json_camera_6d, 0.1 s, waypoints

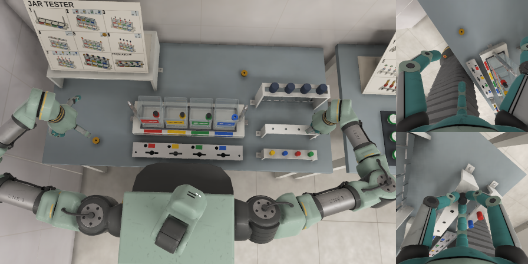R 485 -15 1210, -1 24 97, -3 97 -24, 15, tips 0 -14 147, 15 8 147, -14 8 147. L -431 -18 1014, -1 24 97, 3 -97 24, 124, tips 0 106 132, 45 -26 147, -45 -26 147. Base. Camera 1283, 0 -24 -97
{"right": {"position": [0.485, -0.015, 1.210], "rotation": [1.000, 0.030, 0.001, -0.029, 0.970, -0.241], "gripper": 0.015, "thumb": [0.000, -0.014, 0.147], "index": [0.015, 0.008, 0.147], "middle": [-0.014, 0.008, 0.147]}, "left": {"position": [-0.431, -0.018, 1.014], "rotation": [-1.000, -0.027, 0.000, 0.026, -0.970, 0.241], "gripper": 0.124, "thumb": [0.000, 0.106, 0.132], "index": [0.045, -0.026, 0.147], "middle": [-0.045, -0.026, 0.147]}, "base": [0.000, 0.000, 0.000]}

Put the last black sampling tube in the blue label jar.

{"right": {"position": [0.486, -0.026, 1.165], "rotation": [1.000, 0.031, 0.001, -0.030, 0.970, -0.242], "gripper": 0.001, "thumb": [0.000, -0.003, 0.140], "index": [-0.004, -0.002, 0.136], "middle": [0.005, -0.003, 0.136]}, "left": {"position": [-0.430, -0.018, 1.014], "rotation": [-0.999, -0.033, 0.004, 0.033, -0.971, 0.236], "gripper": 0.125, "thumb": [0.000, 0.106, 0.132], "index": [0.045, -0.026, 0.147], "middle": [-0.045, -0.027, 0.147]}, "base": [0.000, 0.000, 0.000]}
